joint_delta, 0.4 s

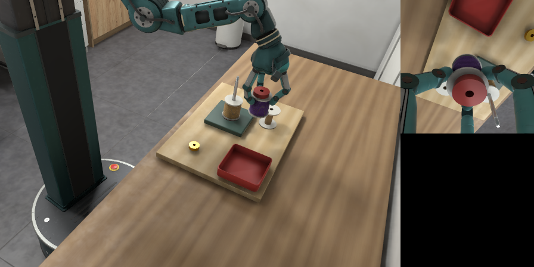R joints -22 29 80 -12 -71 -162, 574 178 987, 1 1 -100, -100 -7 -1, 46, tips 0 -32 152, 28 16 153, -26 15 152. Torso joints 810. Base. Camera 845 -594 1520, -38 65 -65, 82 57 9

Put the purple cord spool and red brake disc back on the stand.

R434476700466311514485t500507498i482492493m517495494 B500500500
